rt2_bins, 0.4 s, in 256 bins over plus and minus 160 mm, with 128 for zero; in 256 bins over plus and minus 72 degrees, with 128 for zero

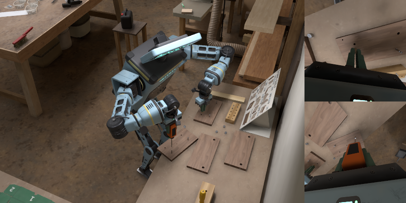R 403 -270 1018, 0 0 -100, -26 -96 0, 42. L 373 125 851, 0 0 -100, 25 97 0, 6. Base. Camera 1113 -1189 2312, -50 54 -68, 77 64 -5

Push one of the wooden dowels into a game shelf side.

0 128 128 128 128 128 128 181 125 127 121 128 128 128 255 128 128 128
